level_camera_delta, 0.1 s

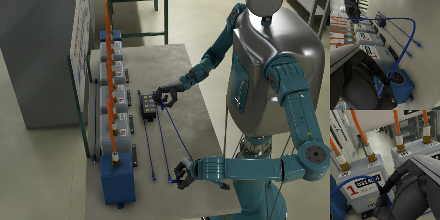R -23 992 1233, -32 55 -77, -92 0 39, 2, tips 18 34 106, 19 57 108, 6 45 63. L 31 993 831, -54 84 -6, 13 1 -99, 2, tips 18 -34 106, 18 -57 108, 7 -45 63. Base. Camera 1204, 0 63 78, 100 1 0

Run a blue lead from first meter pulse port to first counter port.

R500500501500500500498t500509495i501492496m500500500 L500500501500500500498t500492496i501508495m500500500 B499450500
